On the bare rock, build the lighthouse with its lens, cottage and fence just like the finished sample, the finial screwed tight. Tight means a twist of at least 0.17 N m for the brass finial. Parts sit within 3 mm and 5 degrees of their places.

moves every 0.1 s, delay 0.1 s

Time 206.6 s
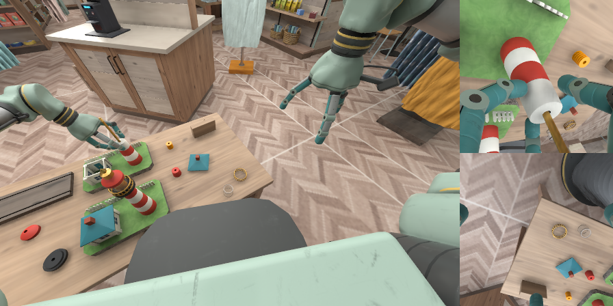C552 R553565335500600500408500461142t500418647i571541647m429541647e615527310 L387615356541590513506483598048t500535644i516490647m467475649e366554277

Lt500497501m504503500
Lm503502500
hold
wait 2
L495494497
L489489495
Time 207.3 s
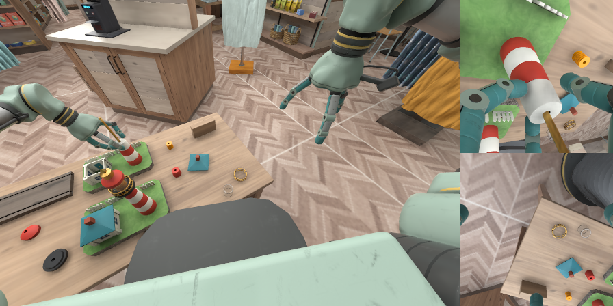C552 R553565335500600500408500461142t500418647i571541647m429541647e615527310 L387615356541590513506483598045t500536646i516490647m471478649e366554277

L480480492m499501500
L475475488t500501501m498502499
L476472475m497502499
L483474461500501500500m497502498
L502482449500503501500
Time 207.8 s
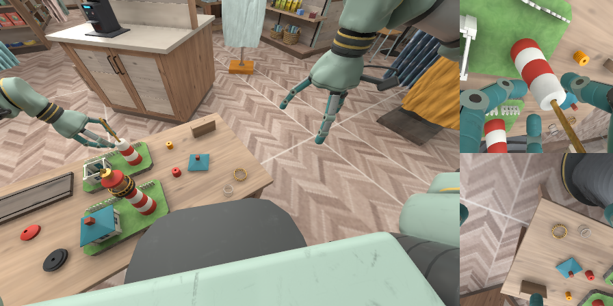C552 R553565335500600500408500461142t500418647i571541647m429541647e615527310 L380609353541590513506483598045t500537646i516490647m470480648e365551274

L520492444500505501500
L539503447501506501500
L551510454501507501500
L559516465501507500500
L564520476500507500500e499507498
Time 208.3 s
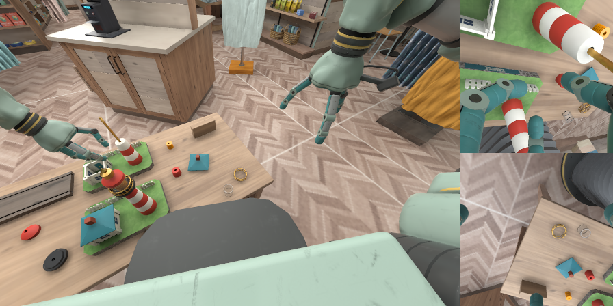C552 R553564335500600500408500461142t500418647i571541647m429541647e615527310 L387606334540591512512482598046t500537647i516490647m468481647e357550257

L567523488500506500500e504508513
L568526497500506500500e509510527
L567528506501506500500e514511539
L565529513501507500500e518514545
L561531520501507500500
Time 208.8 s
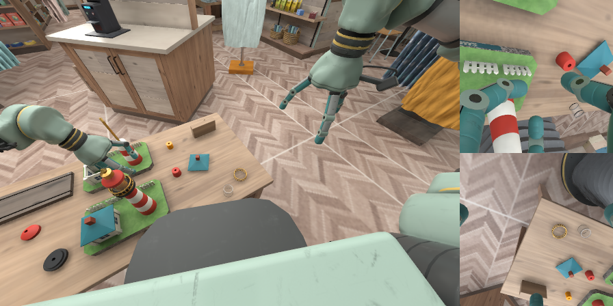C552 R553565335500600500408500461142t500418647i571541647m429541647e615528310 L411615329540591509520482596046t500537647i516490647m468481647e358554260

L556532524502507501500
L548533524502506501500
L538532522502506501500
L527528516501505500500
L517524511501504500500
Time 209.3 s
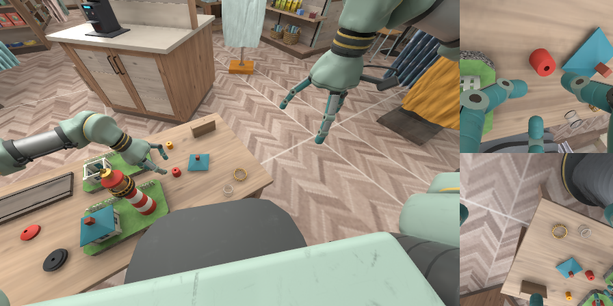C552 R553565335500600500408500461142t500418647i571541647m429541647e614527310 L430626337540591507528481594046t500537647i516490647m468481647e367560278

L509516506
hold
hold
hold
hold
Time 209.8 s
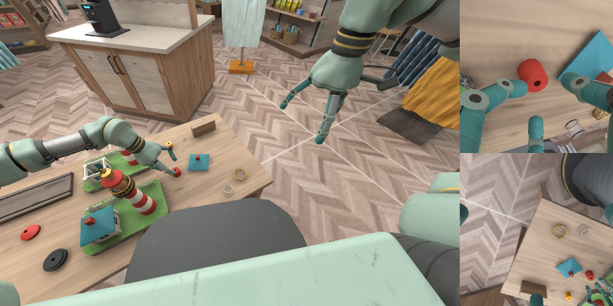C552 R553565335500600500408500461142t500418647i571541647m429541647e614527310 L436634341540591506532480593046t500537647i516490647m468481647e371564282

L500504499
L500509499
L500515499
L500518499
L500520499
L500520499
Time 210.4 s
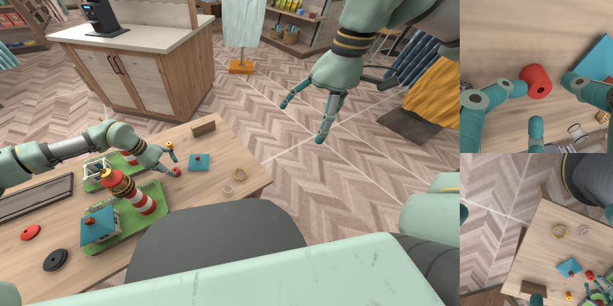C552 R553565335500600500408500461142t500418647i571541647m429541647e614527310 L436638341540591506532480593046t500537647i516490647m468481647e371566283

L500518499
L500514499
L500509499
hold
Li502500500
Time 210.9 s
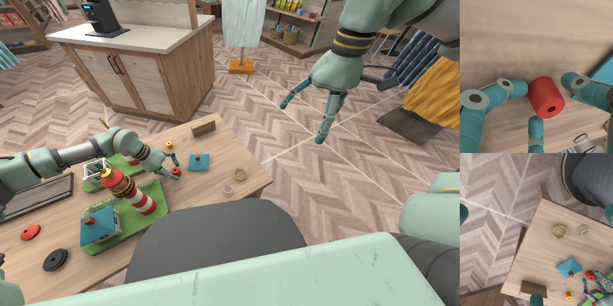C552 R553565335500600500408500461142t500418647i571541647m429541647e614527310 L436645341540591506532480593045t500537647i515491647m468481647e372570283

Li504499500
Li506499501
Li507498502
Lt500490500i508497502m509506500
Lt500484500i509497501m511507500
Li510496501m511507500
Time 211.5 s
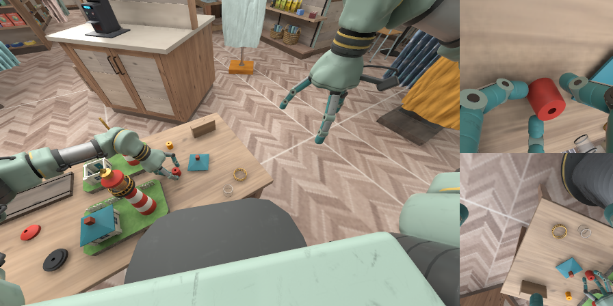C552 R553565335500600500408500461142t500418647i571541647m429541647e614527310 L436645341540591506532480593040t500532647i516490645m472483647e372570283

Lm508505500
Lt500493499i508496503m509506499
Lt500491498i505497504m513509497
Lt500489497i500498503
Lt500487496i497499503
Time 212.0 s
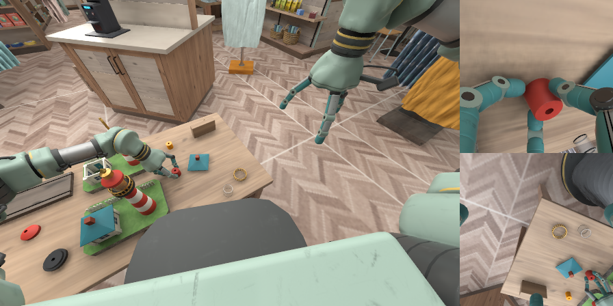C552 R553565335500600500408500461142t500418647i571541647m429541647e614527310 L436645341540591506532480593031t500523648i519489645m478485649e372570283

Lt500485494i495500502
Lt500485492i494500501
hold
Lt500500499i503500497
Lt500502500i510499498
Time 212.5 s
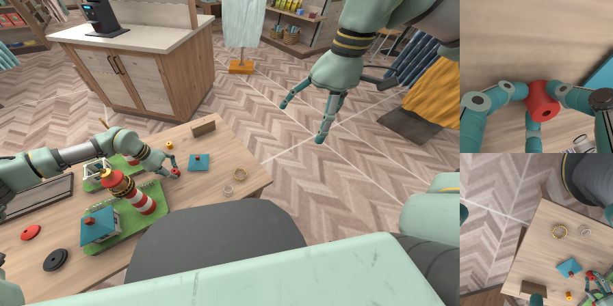C552 R553565335500600500408500461142t500418647i571541647m429541647e614527310 L436645341540591506532480593027t500520646i513490647m478483649e372570283

Li511500498
Lt500497500i505499500
Lt500491498i501499501
L499498499t500486497i497498503
L499495499
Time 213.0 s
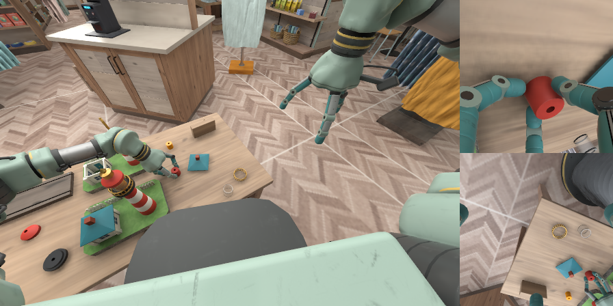C552 R553565335500600500408500461142t500418647i571541647m429541647e614527310 L436645341540591506532480593031t500526648i520490644m483487648e372570283

L500492498
L500489498t500496497i498500499
L500489499t500495496
L500492499t500493494
Lt500489494i500501500
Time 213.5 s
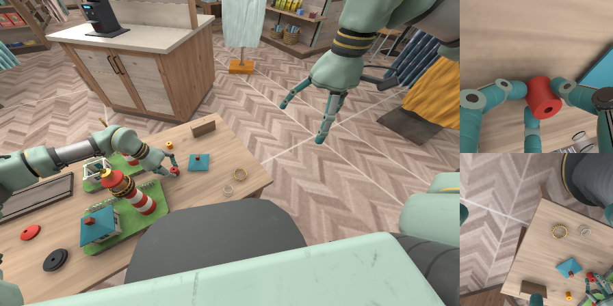C552 R553564335500600500408500461142t500418647i571541647m429541647e615527310 L436643341540591506532480593028t500525647i516489645m484485648e372569283

Lt500485493
Lt500483494i501500500
hold
L500497499
L500490500
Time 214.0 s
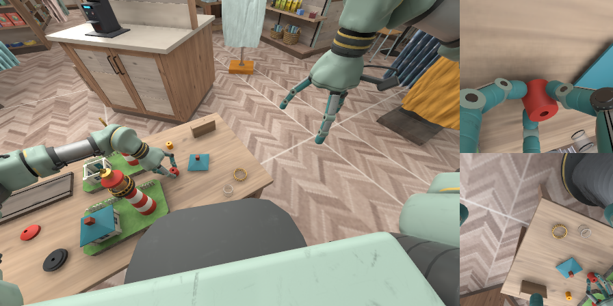C552 R553565335500600500408500461142t500418647i571541647m429541647e614527310 L436642341540591506532480593027t500519645i517490645m481481649e372568283

L499482502500499499500
L497470506500498499500
L495459510499496499500
L492448514499495499500
L489440516498494499500
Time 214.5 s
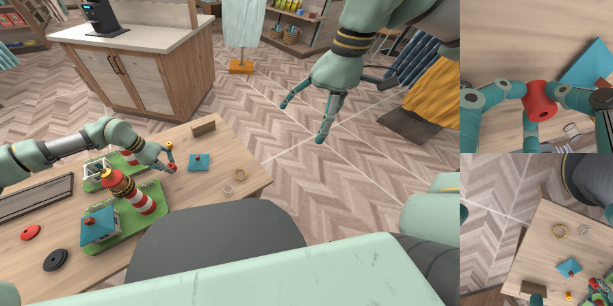C552 R553565335500600500408500461142t500418647i571541647m429541647e615527310 L435635342541591507530480593028t500518645i517489645m481481649e371565283

L485434517498494499500
L482432517498495499500
L478431515498495499500
L475431513498495499500
L471432509498494499500
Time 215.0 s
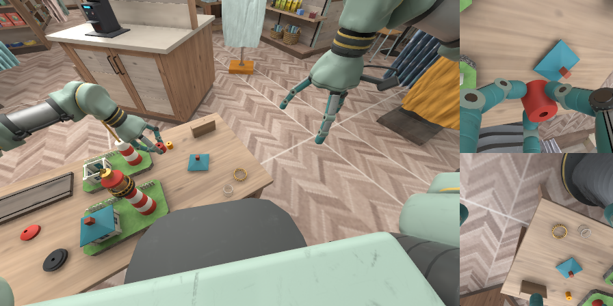C552 R553565335500600500408500461142t500418647i571541647m429541647e614527310 L429609349541591508522482596028t500518645i517489645m481481649e370553283

L466434507498494499500
L461437503498494499500
L457440501498494499500
L452447499498494499500
L448454498498494498500
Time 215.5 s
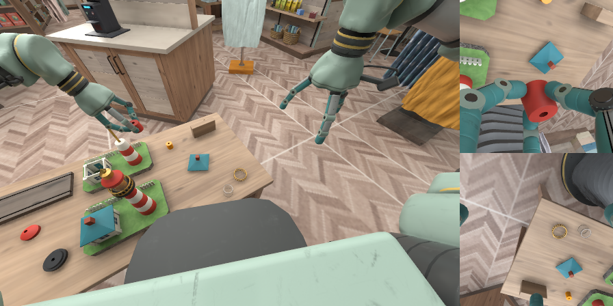C552 R553565335500600500408500461142t500418647i571541647m429541647e615527310 L415585352542590509514484598028t500518645i517489645m481481649e369541280

L447465498498494498500
L450476500499495498500
L459486501499496499500
L468494503499497500500
L480497502
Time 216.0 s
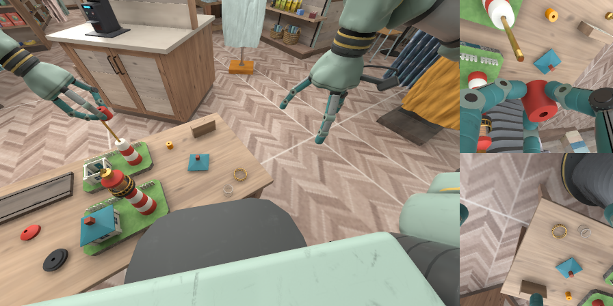C552 R553564335500600500408500461142t500418647i571541647m429541647e615527310 L396574352544589510507486599028t500518645i517489645m481481649e368535277

hold
hold
hold
hold
L495500503
L490501506499500500500
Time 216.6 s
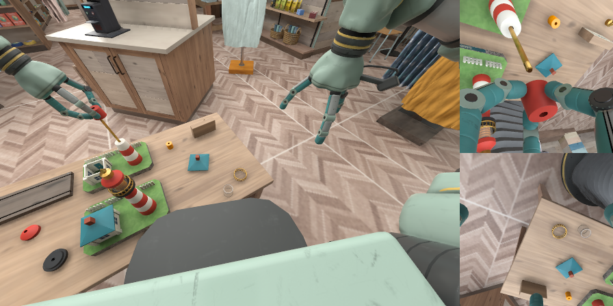C552 R553564335500600500408500461142t500418647i571541647m429541647e615527310 L392574353543590509506487599028t500518645i517489645m481481649e368534277

L487503508498500500500
L488505507497500501500
L492506504
L496507502
L499508499
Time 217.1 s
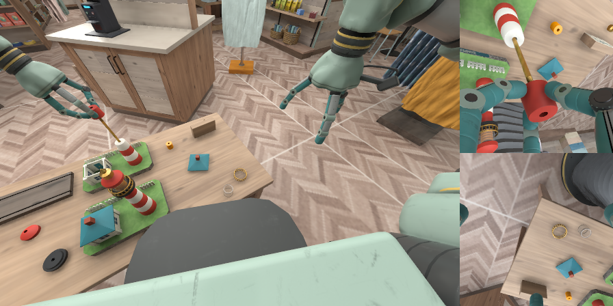C552 R553565335500600500408500461142t500418647i571541647m429541647e615527310 L388576356543590507506489599028t500518645i517489645m481481649e371533281

L500509499
L500511498
L500513499
L501519499
L501526499
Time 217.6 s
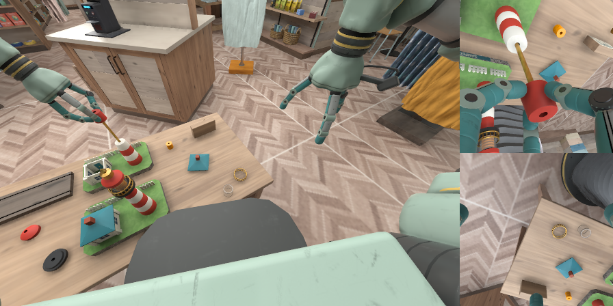C552 R553564335500600500408500461142t500418647i571541647m429541647e615527310 L388580356542590507506489599028t500518645i517489645m481480650e371535282

L501534499
L500540498
L500544498
L500544498e499520503
L501540499
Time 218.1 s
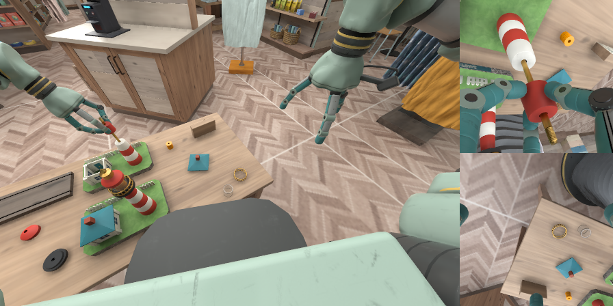C552 R553564335500600500408500461142t500418647i571541647m429541647e615527310 L388593356542590507506490599028t500518645i517489645m480480650e369542281

L501534499
L501525499
L500518498
L500510499
hold
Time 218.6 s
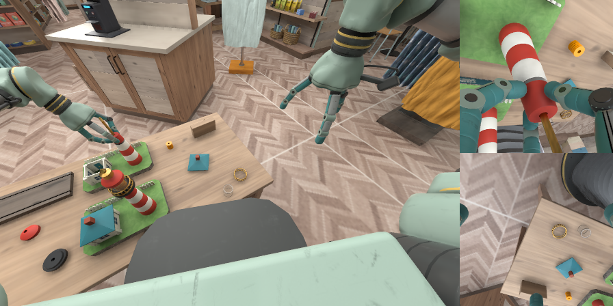C552 R553564335500600500408500461142t500418647i571541647m429541647e615527310 L388606356542590507506490599028t500518645i517489645m480480650e369548281

hold
hold
Lt500512500i500501502m496498500
Lt500515499i499503503m493496500
Lt500513498m491495500
Lt500511500i499501500
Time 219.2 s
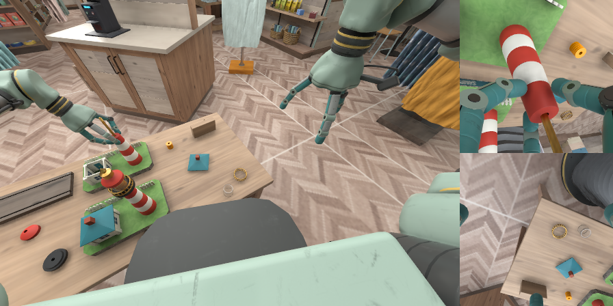C552 R553564335500600500408500461142t500418647i571541647m429541647e615527310 L388607356542590507506489599038t500529644i517491648m476478650e369549281

Lt500502501m500500501
Lt500499501i500498497m504502500
Lt500496501i500499499
hold
Lt500500502m499503499
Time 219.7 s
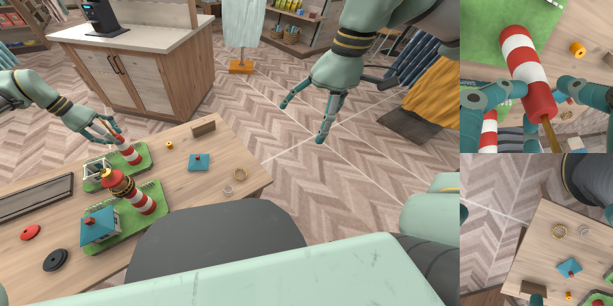C552 R553564335500600500408500461142t500418647i571541647m429541647e615527310 L388607356542590507506489599040t500532645i516490646m475478650e369549281

Lt500502501m497504498
Lt500502501m496504498
hold
hold
hold
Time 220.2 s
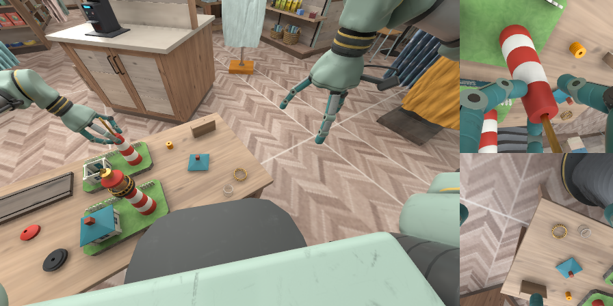C552 R553564335500600500408500461142t500418647i571541647m429541647e615527310 L388607356542590507506489599041t500533646i517490646m472482648e369549281

L495494498t500505500i516491500m495499499
L489488497t500511500i521488500m490496499
L478479495i519489500
L471474490
L468479475500500501500
L469489458500500502500
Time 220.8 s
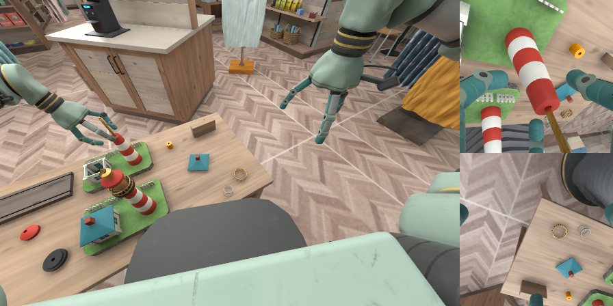C552 R553564335500600500408500461142t500418647i571541647m429541647e615527310 L384604355542590507506489599068t500543646i535480647m463479647e369546281

L474502442499500505500
L479511432499500507500
L483517428498500508500
L487520428498500509500
L489522428498501509500
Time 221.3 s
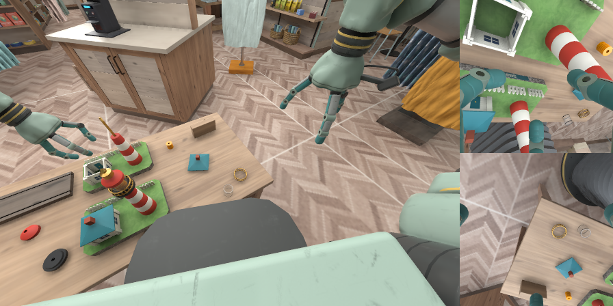C552 R553564335500600500408500461142t500418647i571541647m429541647e615527310 L372603335537593506507490599071t500544646i538478647m462478647e359546261

L490524429498501509500
L491525428498501509500
L491526429499501509500
L492527429499501510500
L492528429499501510500
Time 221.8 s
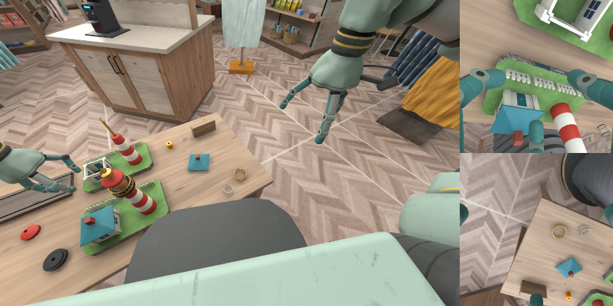C552 R553564335500600500408500461142t500418647i571541647m429541647e615527310 L368613309525597504508494599071t500544646i538478647m462478647e353550235

L492529429498500510500
L493530430498500509500
L493531432498500509500
L494532435498501509500e513506447
L495531441498501510500e513504454
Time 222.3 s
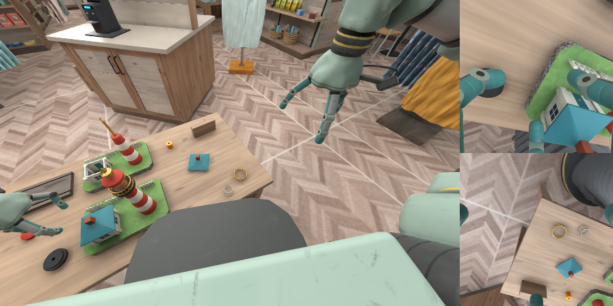C552 R553564336500600500408500461142t500418647i571541647m429541647e615527311 L364625282513599502510496599071t500544646i538478647m462478647e355553211

L496530449499501509500e513505461
L498527462499501508500
L499523474
L500515485499500503500
hold
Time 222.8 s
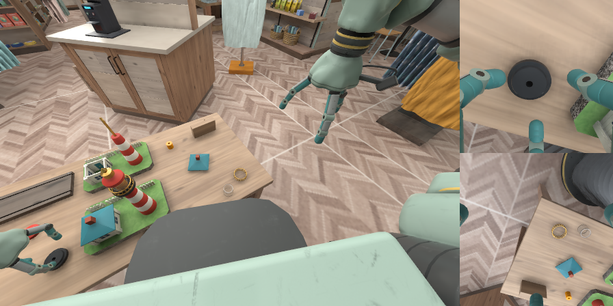C552 R553564336500600500408500461142t500418647i571541647m429541647e614528311 L362636265502600501511499599071t500544646i538478647m462478647e360555197

L500502497500500501500
hold
hold
L501499499
hold
L500504499
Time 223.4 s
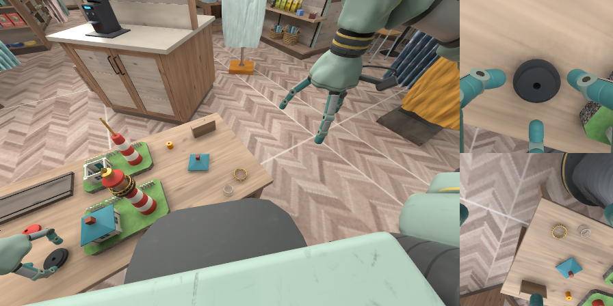C552 R553565336500600500408500461142t500418647i571541647m429541647e615528311 L361639262500600500511500599071t500544646i538478647m462478647e360555196

L500509500
L500515500
L500518500
L500518499
L500516499
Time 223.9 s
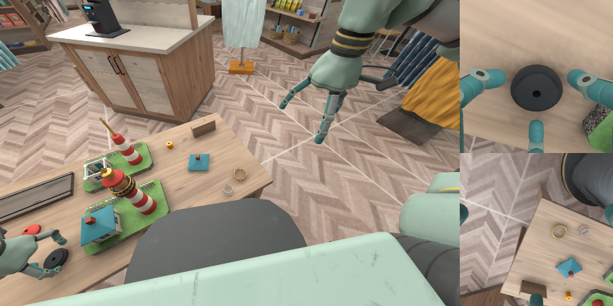C552 R553565336500600500408500461142t500418647i571541647m429541647e615528311 L361644263500600500511500599071t500544646i538478647m462478647e359555198

L501510499
hold
hold
hold
hold
Lt500492500i493504500m507505500
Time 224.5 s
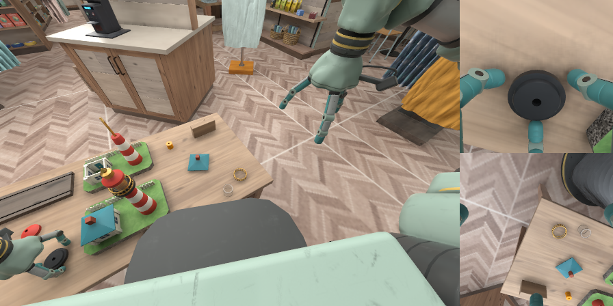C552 R553565336500600500408500461142t500418647i571541647m429541647e614528311 L361646263500600500511500599072t500544646i538478646m463478646e358555200

Lt500499500i498501500m501502500
Lt500495499i492505499m508505499
Lt500490498i485509497m514509497
Lt500486497i481511495m519511495
Lt500487497i484509495m516509495
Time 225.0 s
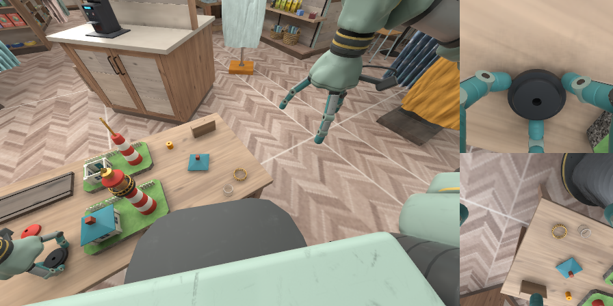C552 R553565336500600500408500461142t500418647i571541647m429541647e614528311 L361647263500600500511500599053t500535645i530483645m470483645e358555200

Lt500488497i485509496m515508496
hold
L501496499
L501488500
L504478505
L507467512e500500501
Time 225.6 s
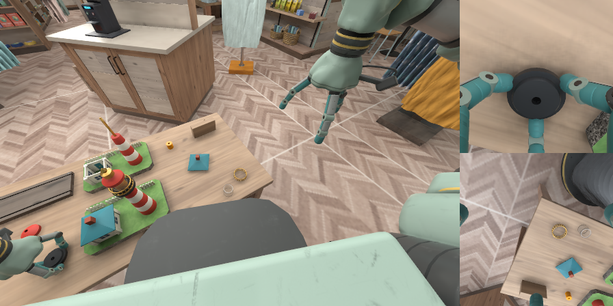C552 R553565336500600500408500461142t500418647i571541647m429541647e614528311 L361646263500600500511500599051t500534645i530483646m471483646e359555200

L512458521e497501510
L515451531
L519446539
L521444545
L523444548
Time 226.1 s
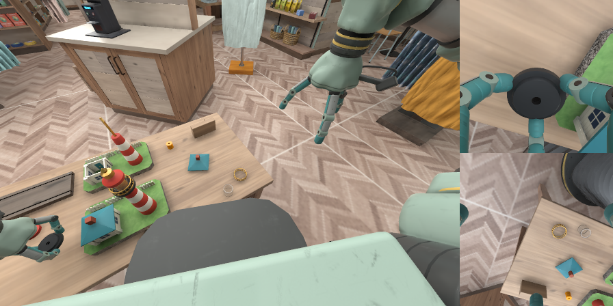C552 R553565336500600500408500461142t500418647i571541647m429541647e614528311 L365632271500600501511499599051t500534645i530483646m472483646e358555203

L523444550
L524445551
L524446552
L525447554
L524448555
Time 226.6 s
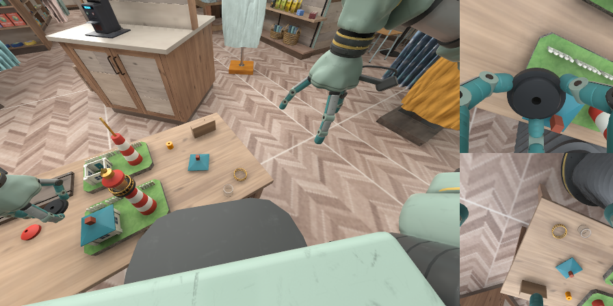C552 R553565336500600500408500461142t500418647i571541647m429541647e615528311 L374609292500600500511500599051t500534645i530483646m472483646e354551222

L524449556
L524450557e510472569
L524452558e514469567
L524454559e519470568
L523456561e523472566
